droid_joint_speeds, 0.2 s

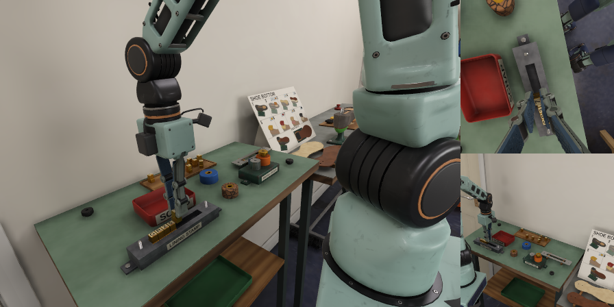R joints -45 9 -45 125 8 49 100, 389 17 74, 0 0 -100, -97 26 0, 12. Torso joints 311. Base. Camera 92 330 343, 44 -82 -36, -89 -45 -5

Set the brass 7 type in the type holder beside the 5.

[-0.20, 0.08, -0.22, 0.02, 0.11, -0.04, -0.10, 1.00, -0.007, 0.000, 0.000, 0.00]
